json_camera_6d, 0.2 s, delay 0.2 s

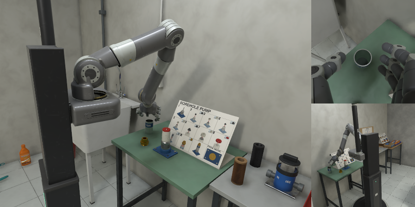R -45 80 1434, 2 45 89, 100 5 -5, 79, tips 0 -52 176, 30 50 178, 0 50 178, -30 50 178. Base. Camera 659, 4 -95 -30
{"arm": {"position": [-0.045, 0.080, 1.434], "rotation": [0.069, -0.891, 0.449, 0.997, 0.054, -0.047], "gripper": 0.079, "thumb": [0.000, -0.052, 0.176], "index": [0.030, 0.050, 0.178], "middle": [0.000, 0.050, 0.178], "ring": [-0.030, 0.050, 0.178]}, "base": [0.000, 0.000, 0.000]}

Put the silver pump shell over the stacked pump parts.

{"arm": {"position": [-0.045, 0.089, 1.445], "rotation": [0.011, -0.744, 0.668, 1.000, 0.018, 0.004], "gripper": 0.074, "thumb": [0.000, -0.050, 0.175], "index": [0.030, 0.049, 0.178], "middle": [0.000, 0.049, 0.178], "ring": [-0.030, 0.049, 0.178]}, "base": [0.000, 0.000, 0.000]}
